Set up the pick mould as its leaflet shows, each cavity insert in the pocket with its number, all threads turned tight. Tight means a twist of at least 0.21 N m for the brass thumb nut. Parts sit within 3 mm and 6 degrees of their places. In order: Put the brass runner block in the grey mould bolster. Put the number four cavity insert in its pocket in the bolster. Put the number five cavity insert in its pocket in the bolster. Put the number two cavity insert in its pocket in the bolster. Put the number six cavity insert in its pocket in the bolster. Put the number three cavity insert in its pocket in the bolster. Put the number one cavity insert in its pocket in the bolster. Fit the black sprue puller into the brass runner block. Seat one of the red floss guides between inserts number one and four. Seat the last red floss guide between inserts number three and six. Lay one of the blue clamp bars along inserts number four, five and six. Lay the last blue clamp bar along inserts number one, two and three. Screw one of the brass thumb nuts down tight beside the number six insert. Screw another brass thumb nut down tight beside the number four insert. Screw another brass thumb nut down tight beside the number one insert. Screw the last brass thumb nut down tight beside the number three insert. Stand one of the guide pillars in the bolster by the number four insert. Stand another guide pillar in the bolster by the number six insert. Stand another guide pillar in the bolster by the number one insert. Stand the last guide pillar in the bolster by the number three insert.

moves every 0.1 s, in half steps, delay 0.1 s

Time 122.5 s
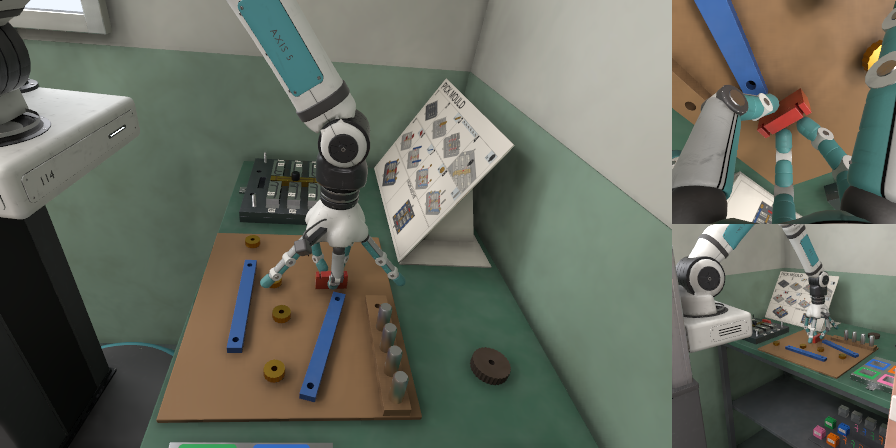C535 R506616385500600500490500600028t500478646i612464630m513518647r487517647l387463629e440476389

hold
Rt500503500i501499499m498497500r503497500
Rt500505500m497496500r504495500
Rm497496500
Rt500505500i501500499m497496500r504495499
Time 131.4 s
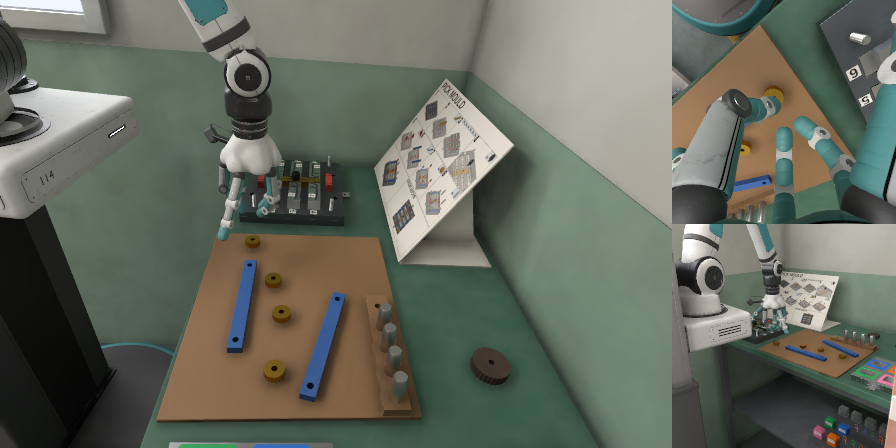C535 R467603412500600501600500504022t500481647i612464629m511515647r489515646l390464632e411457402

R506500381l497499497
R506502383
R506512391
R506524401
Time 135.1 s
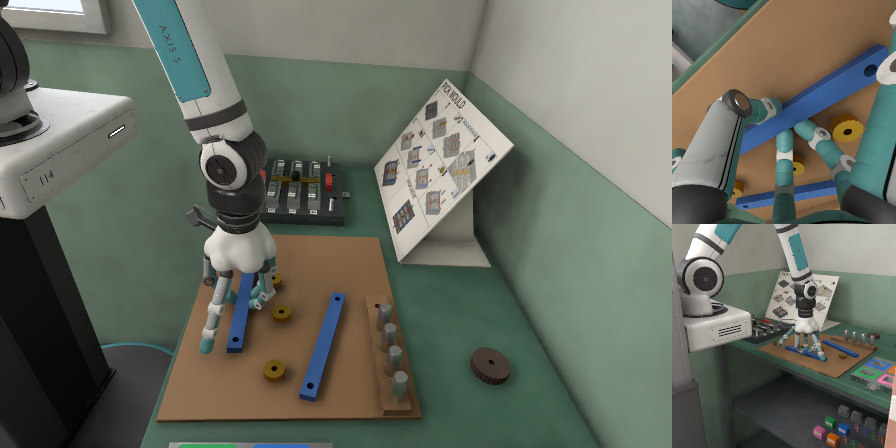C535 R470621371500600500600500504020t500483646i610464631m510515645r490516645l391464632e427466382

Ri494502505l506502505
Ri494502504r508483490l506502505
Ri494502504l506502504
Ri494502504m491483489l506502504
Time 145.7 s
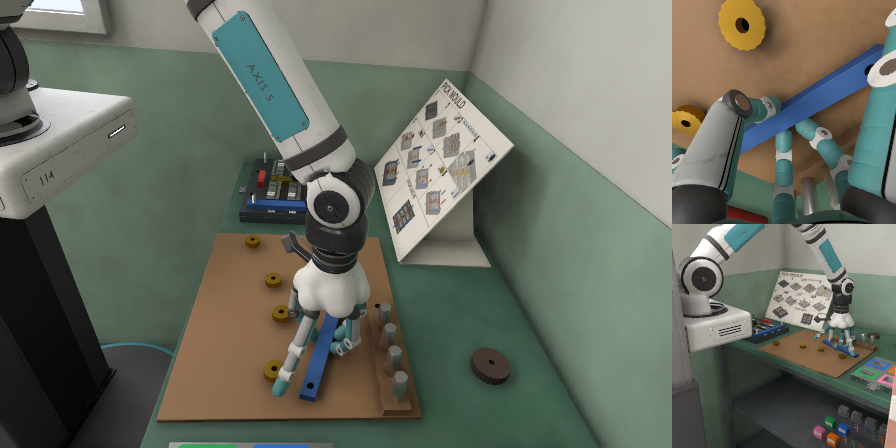C535 R504620353500600500597500477023t500482647i613463629m512516647r488516647l390464632e441480373

Rt500522484i493502506m489484487r511484487l504501504
Ri493502506l506502504
Rt500522486i494502505m490483489r509483489l505502504
Ri494502505l506502504
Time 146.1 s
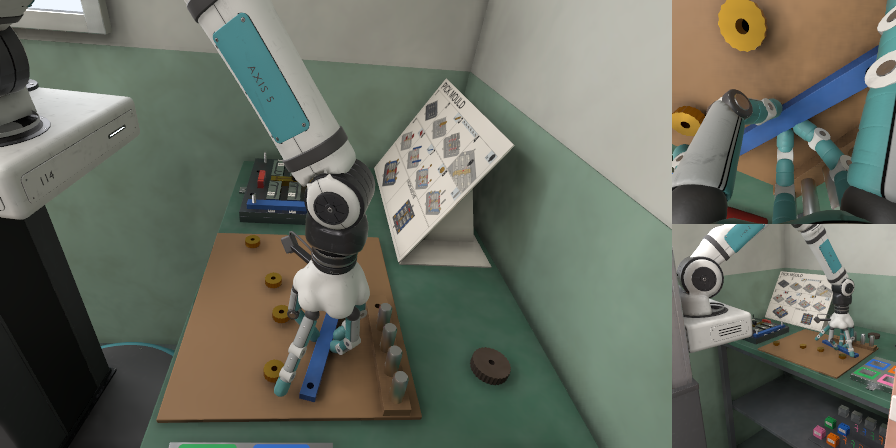C535 R504621353500600500597500477019t500483645i607465634m509515645r491516645l395466636e441481373

Ri494502505l506502504
R500500500
Rm491482489r508482489l505502503
R499496498m492482489l505502503
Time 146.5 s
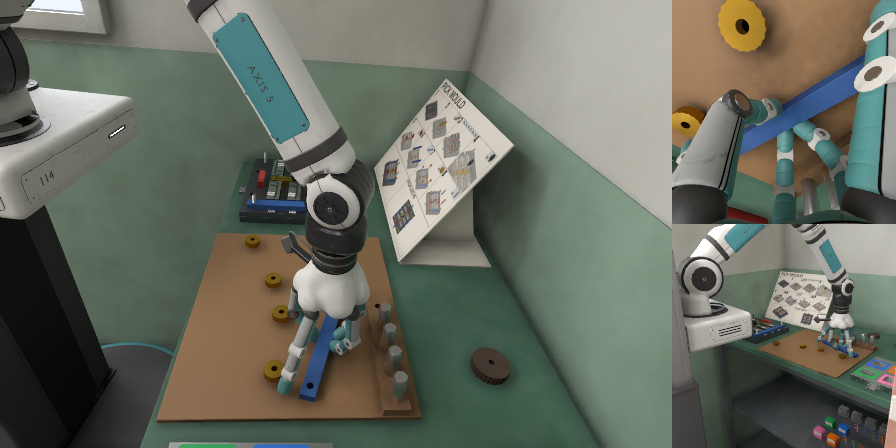C535 R504621353500600500597500477019t500483645i600467640m509515645r491515645l402468641e441481373

R499488498
R497470502502498499500l504501502
R497448510502496499500
R496430525500490500500
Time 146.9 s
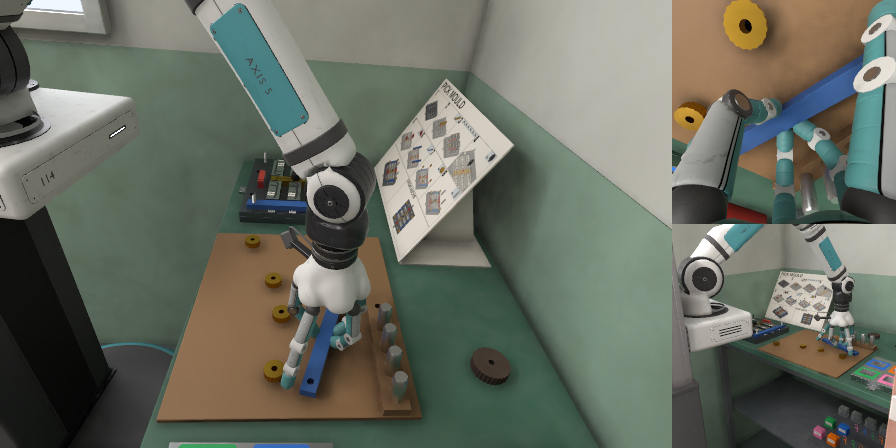C535 R504617354500600500598500478019t500483646i600467640m509515645r491515645l407470644e440479374

R492426547500480500500m493482489r507482489l502501501
R489432574500470500500
R485446596502462499500
R482464610502458499500l502501501
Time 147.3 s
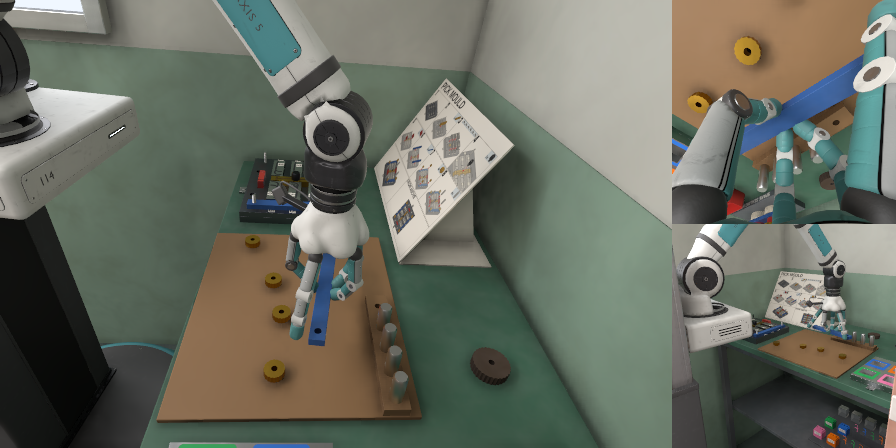C535 R503603366500600500600500496019t500483646i600467640m510515645r490515645l409471645e432470380

R480482617500458500500
R482492620501458502500
R480496621501456502500
R481496619502456499500m494481489r506482489
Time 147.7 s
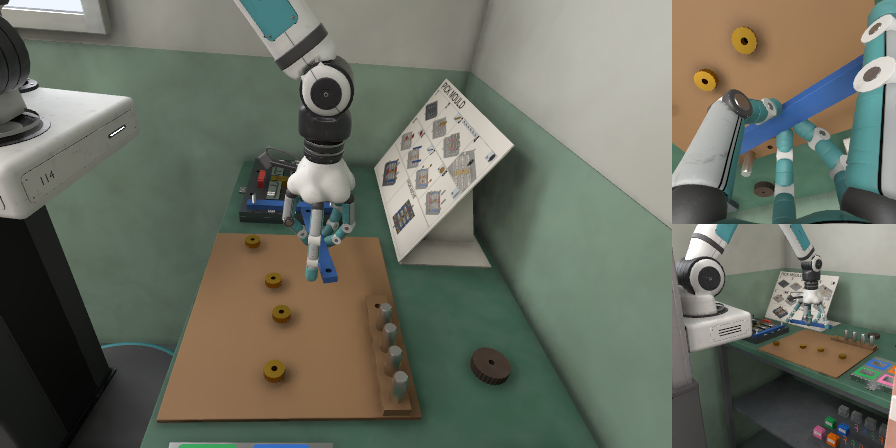C535 R499600392500600500596500528019t500483646i600467640m510515645r490515645l410471645e427465392

R478496618502458499500
R481496619501458502500
R481496619501458502500
R481496619502458499500
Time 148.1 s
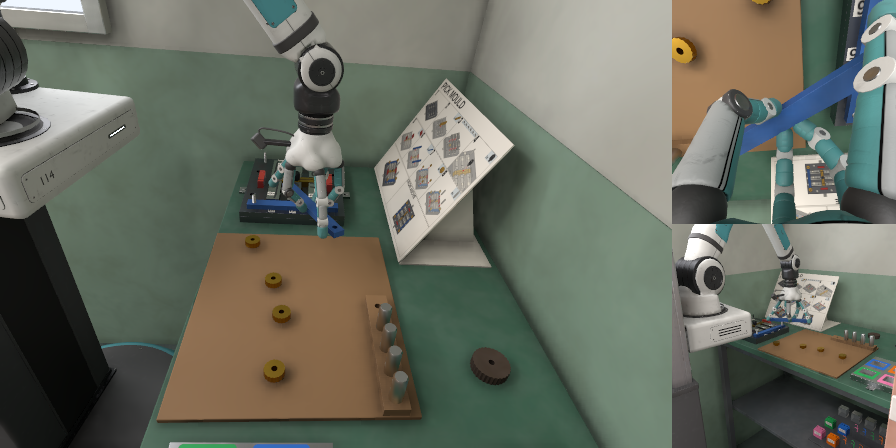C535 R495600418500600500582501557019t500483646i600467640m510515645r490515645l411471645e425464403

R481496619502458499500t500523485r505482490
R481494619503458500500
R481494619503458500500
R481496619502456499500
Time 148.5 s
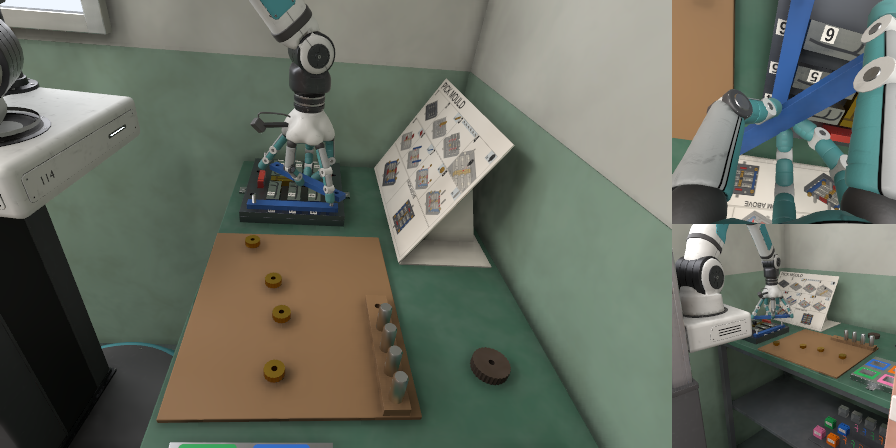C535 R490600445500600500560500580019t500483646i600467640m510515645r490515645l411471645e424465414

R481496619500456500500
R481494619501458502500
R481494619503458500500
R482498613502458499500m495481489r504481490
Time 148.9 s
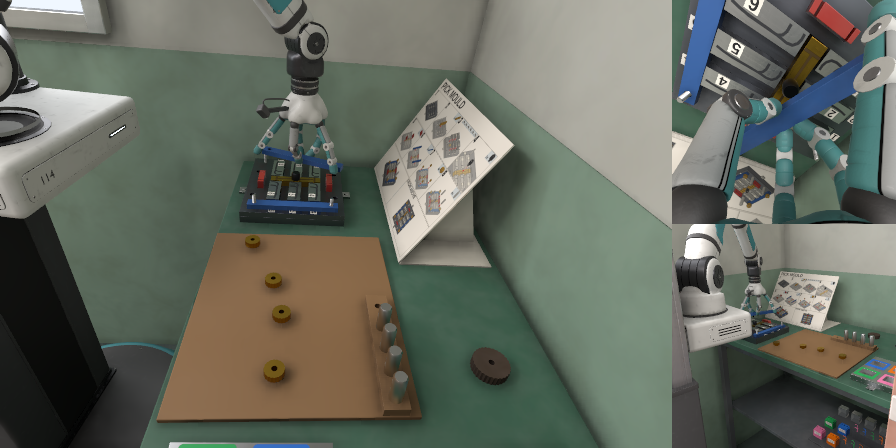C535 R486600471499600500531501595019t500483646i600467640m510515645r490515645l411471645e423469425

R482504606502460499500
R483512588502466499500
R489518564502472499500
R493518539503482500500
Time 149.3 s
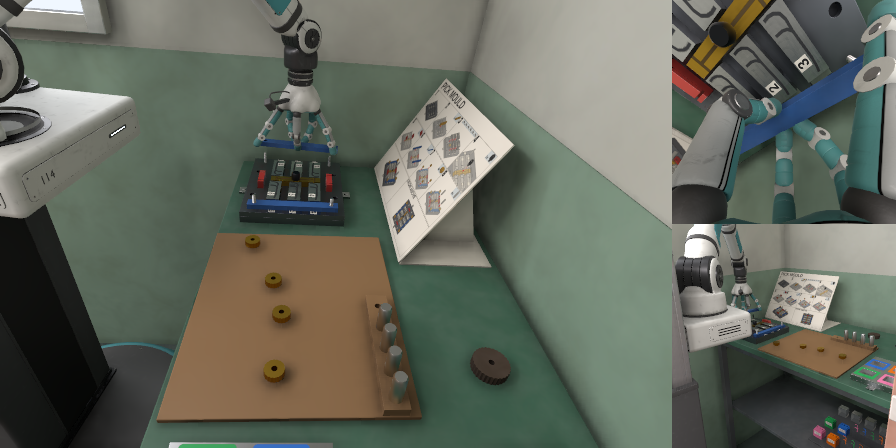C535 R483602493500600500503500600019t500483646i600467640m510514645r490514645l411471645e423476437

R494514516503492500500
R497506502
R498498497500500500500
Rm496481490
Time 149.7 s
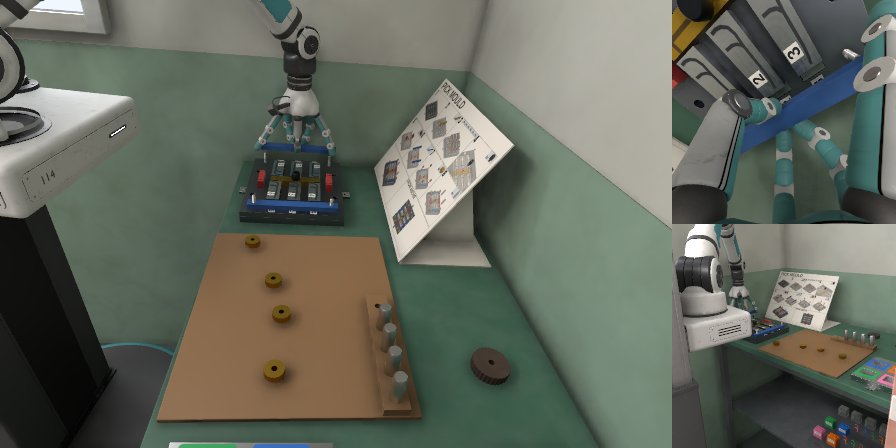C535 R482606497500600500497500600019t500483646i600467640m510514645r490514645l411471645e424480440

R499496498
R499496498
R498496497499498498500
R498498494495498496500r503482491
R498500494495500496500
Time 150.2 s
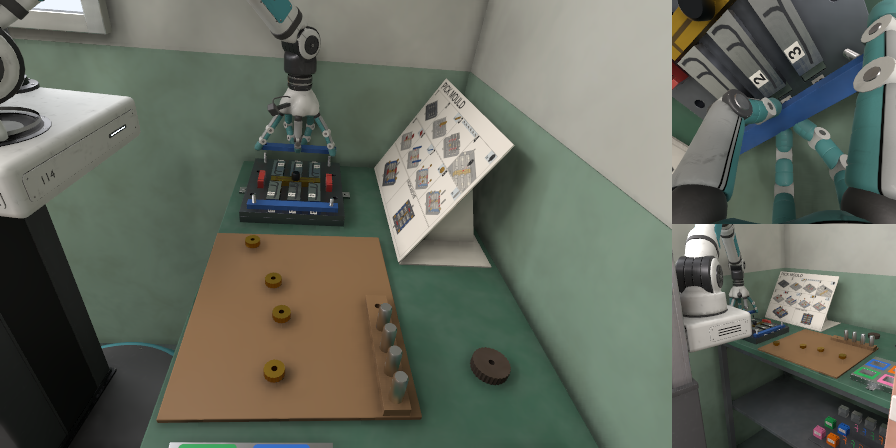C535 R483606497500600500496500600019t500483646i600467640m510514645r490514645l411471645e425480441

R498500497496500498500
R496502498
R497504500
R499506498
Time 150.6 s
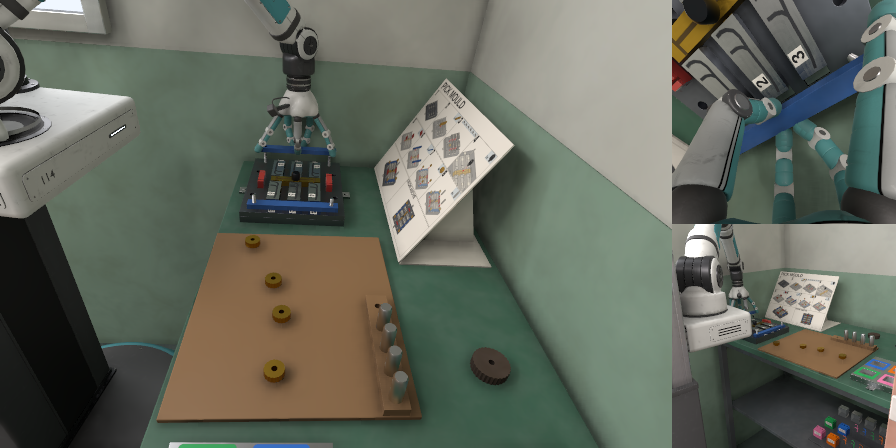C535 R483607496502600497496503600019t500483646i600467640m510514645r490514645l411471645e424480442

R499506498
R499506498m497481490
R497508500
R498506501
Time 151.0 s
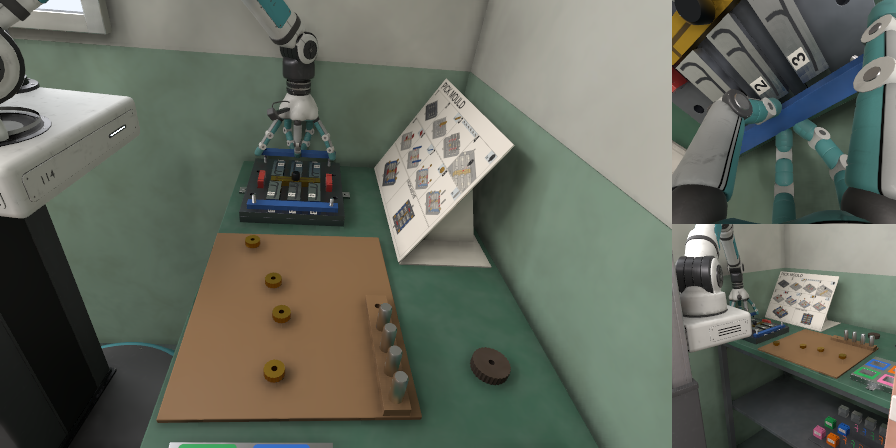C535 R483609496501600497496503600019t500483646i600467640m510514645r490514645l411471645e425482442

R498506501
R497506500
R499506498r502481490
R499504498
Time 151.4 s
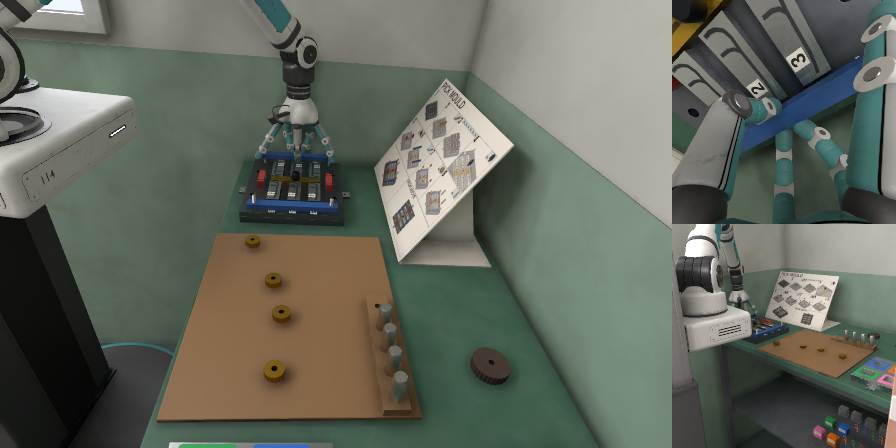C535 R483612497502600497496503600019t500483646i600467640m510514645r490514645l411471645e426483443

hold
hold
R499496498
hold
Rt500524484m498481490r502482491
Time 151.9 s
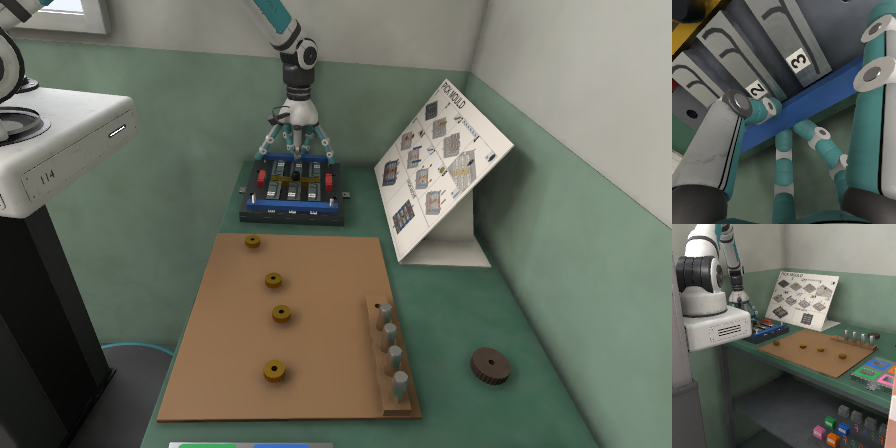C535 R483612497501600497496503600019t500483646i600467640m510514645r490514645l411471645e426484443

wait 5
Rt500517490m497487494r502487494
Rt500505497m500496498r500496498
Rt500499500m501500500r499500500
Rm501500500r499500500
R498498497m501500500r499500500
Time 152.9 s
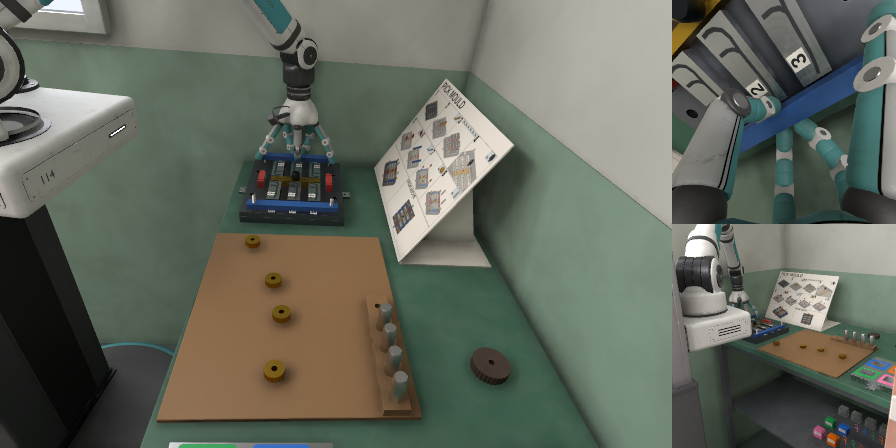C535 R483612497502600497496503600022t500481646i600467640m511516646r489516646l411471645e426483443

Rt500499500i502499499m501501500r499501500l497499499
Rt500496500i507498494m502503500r498504500l487496492
R497498500i506498495l487495492
Rt500497500l488496492
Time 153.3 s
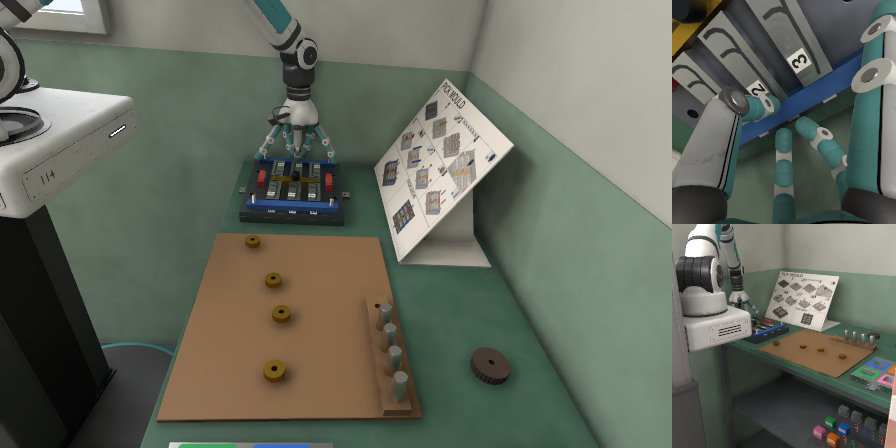C535 R483612496502600497496503600026t500479646i602467639m513517646r488517646l404469642e426483443

Ri505499496m501502501l490496492
Ri511497491r499501501l492497494
hold
Ri508497493
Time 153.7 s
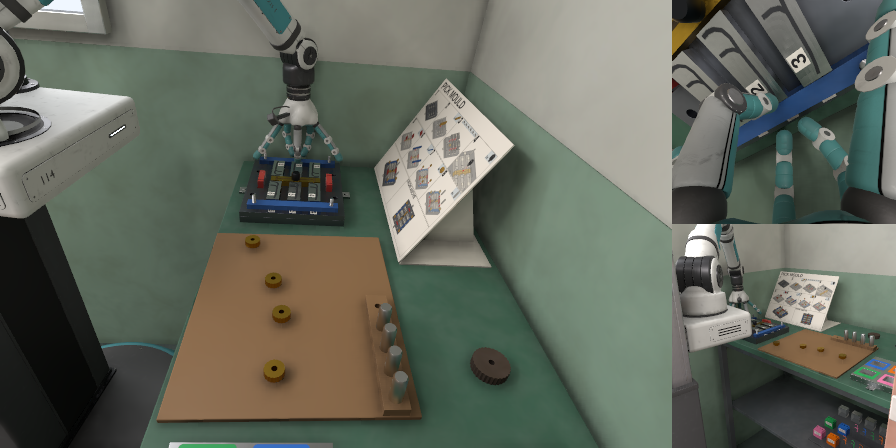C535 R483612497502600497496503600030t500477646i607466635m514519646r486519646l391464633e426483443

Ri502499498
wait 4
R498496497
hold
Ri501500499l499500499
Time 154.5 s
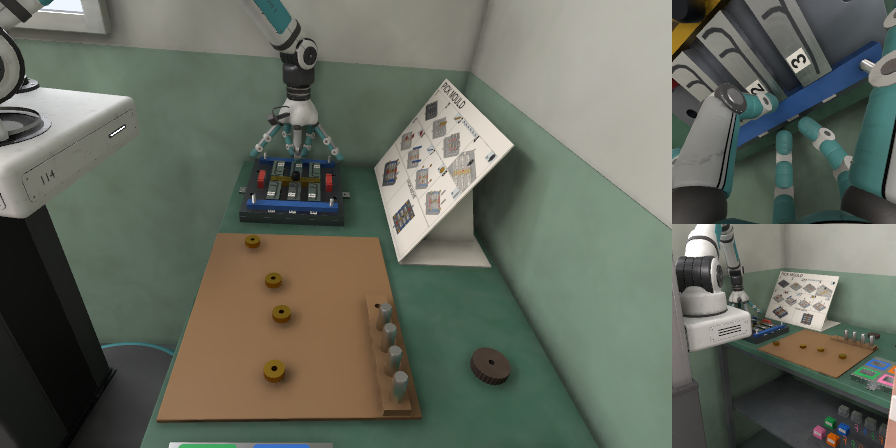C535 R483612497502600497496503600031t500477646i611464631m514519647r486520647l390464632e426483443

Rt500499501l498500498
Ri502499498l498499498
R498496497l496499496
R498492494
R498480487503500500500l497499497
R497466482l497499497
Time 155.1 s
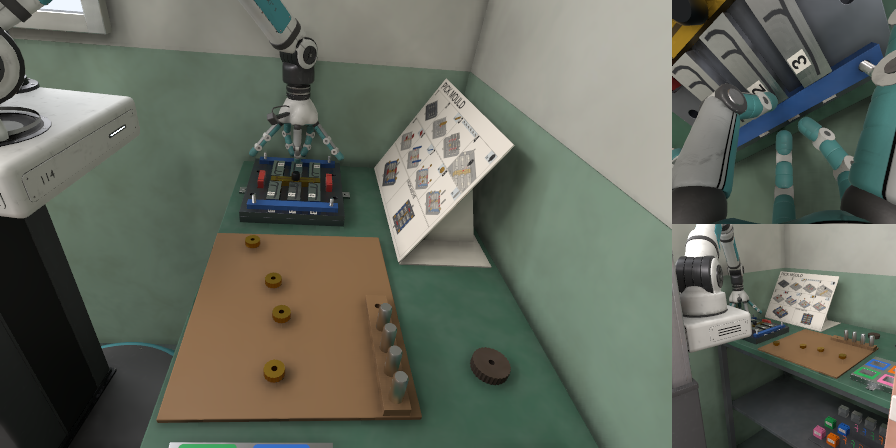C535 R483611496502600497496503600032t500476647i613463629m514519647r486520647l389464631e426483443

R498460480504500502500
R499462478
R499474481501500502500
R499486488
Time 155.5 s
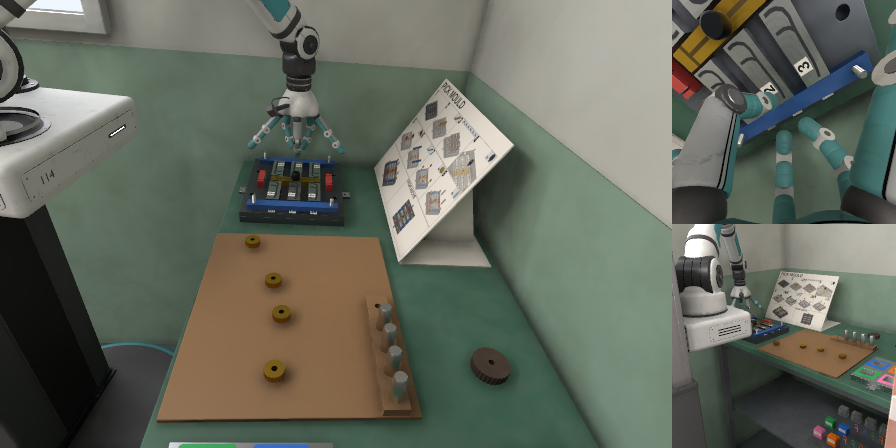C535 R483604492500600499496501600032t500476647i613463629m514519647r486520647l389464631e424477438

R497496492
hold
hold
hold
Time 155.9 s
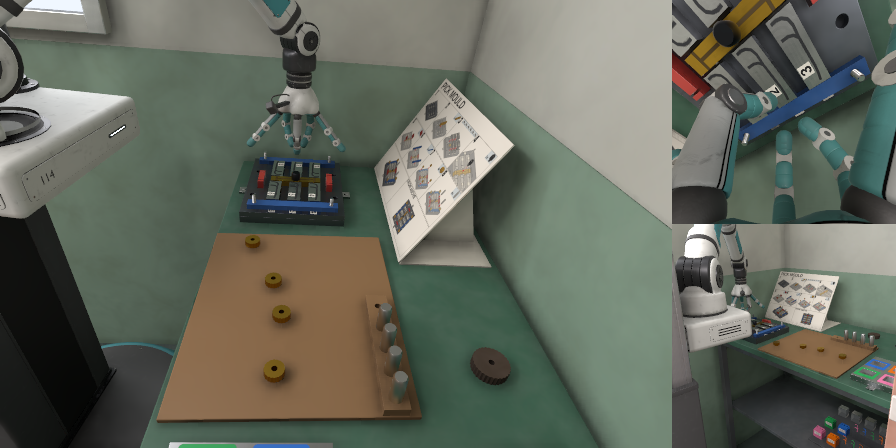C535 R483603491500600499496501600032t500476647i613463629m514519647r486520647l389464631e423476437

Rt500496501i498501501m503504501r497503501l499500499
Rt500479505i492503507m513518505r487517505l506502505
Rt500459505i483506512m526537505r474536505l516505511
Rt500446499i477507514m532544500r467546499l522507513
Rt500456495i480506511m527538495r473538495l518506509
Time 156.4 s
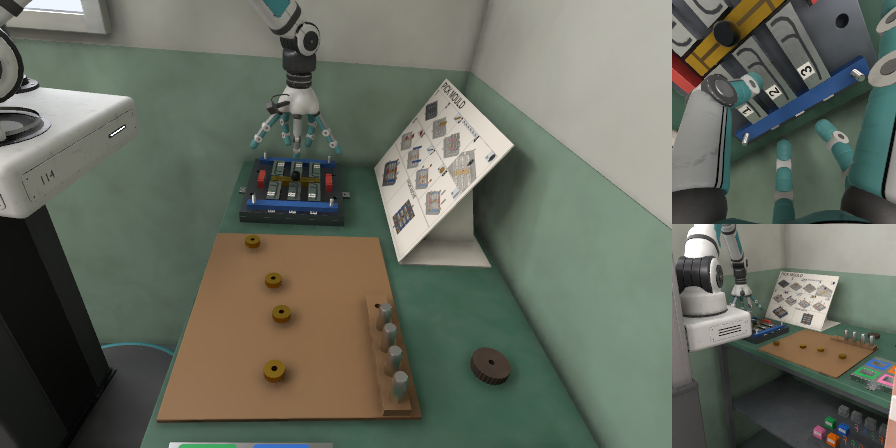C535 R483603491500600499496501600091t500446653i601467638m531543653r469543653l401468640e423476437

Rt500474494i488504506
Rt500489497l503501501
hold
hold
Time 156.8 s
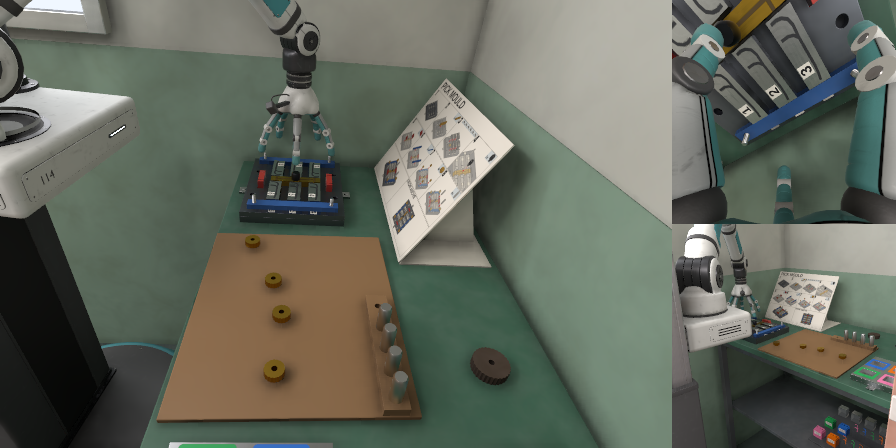C535 R483603491500600499496501600158t500411647i586472646m552572647r448572647l414472647e423476437

R496498488502494499500t500505500i497501501m500499500r501499500l502500500
R493498473502486499500t500512500i494502501m498496500r503496500l505502500
R489496449501476502500t500512500i491503501m496493500r505493500l508503500
R483496427501466502500t500509500i490503500m494492500r505492500l509503500
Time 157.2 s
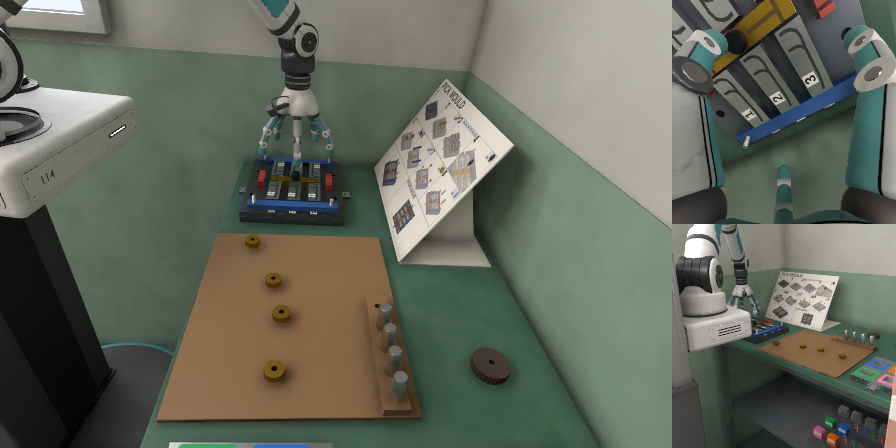C535 R482603487500600500489500599153t500418647i581474647m551570647r450570647l418473647e423475436

R478498403502458499500t500506499i490503499m494492499r506492499l510503499
R475498388500452500500t500505499i491503499m494492499r506492499l510503499
R475498381500450500500i491503499m494492499r506492499l510503499
R475500381499450498500t500505500i491503500m494492500r506492500l510503500
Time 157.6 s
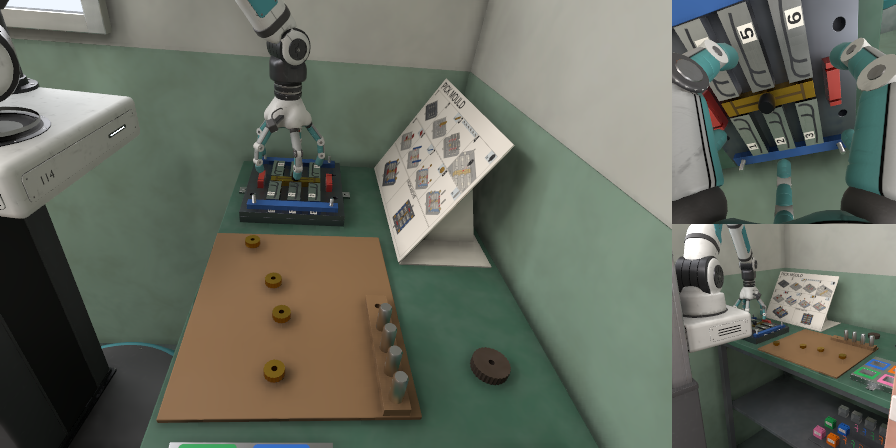C535 R478603465500600501457499590130t500427646i569478647m543559647r457559647l431478646e420467426

R474500379499450498500t500506500i490503500m494491500r506491500l510503500
R474498379498450501500t500507500i489504500m493491500r506491500l511503500
R474498379498450501500t500508500i489504500m493490500r507491500l511504500
R475502381499450498500t500508500i489504500m493490500r507491500l511504500
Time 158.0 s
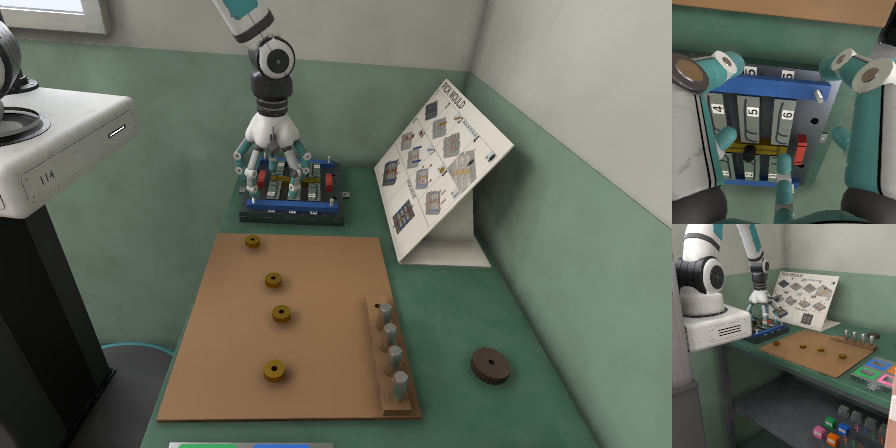C535 R473603439500600501427499568108t500434646i557481646m536549646r464549646l443481646e416461413

R475512388499452498500t500508500i489504500m493490500r507490500l511504500
R479522400499454498500t500508500i489504500m493491500r507490500l511504500
R484530421497462500500t500509500i489503500m493491500r507490500l511503500
R488534445498472501500t500510500i489503500m493491500r507490500l511503500
